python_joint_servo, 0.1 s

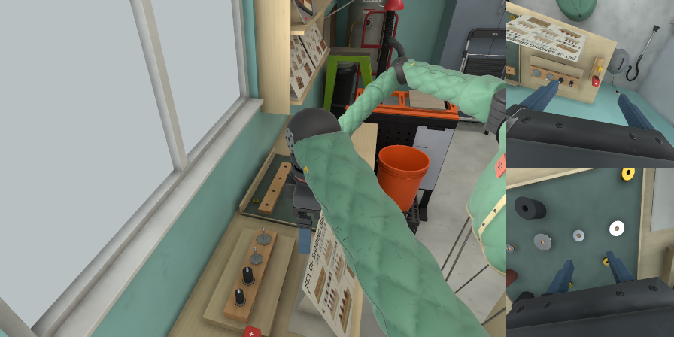R joints 82 65 -109 118 -107 68 -120, 618 -353 134, 0 0 -100, 5 100 0, 62. L joints 105 64 -83 121 106 -104 59, 619 316 584, 0 0 -100, 0 100 0, 110. Torso joints 863. Base. Camera 581 770 1058, 25 -77 -59, -96 -26 -6
right.servo_j([1.423, 1.135, -1.904, 2.055, -1.862, 1.185, -2.102])
right.gripper.move(0.062)
left.servo_j([1.833, 1.117, -1.449, 2.109, 1.854, -1.812, 1.035])
left.gripper.move(0.110)
torso.move(0.863)
base.move(0.000, 0.000, 0.000)

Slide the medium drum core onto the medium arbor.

right.servo_j([1.391, 1.220, -1.919, 2.099, -1.906, 1.160, -2.129])
left.servo_j([1.833, 1.116, -1.449, 2.108, 1.854, -1.813, 1.035])
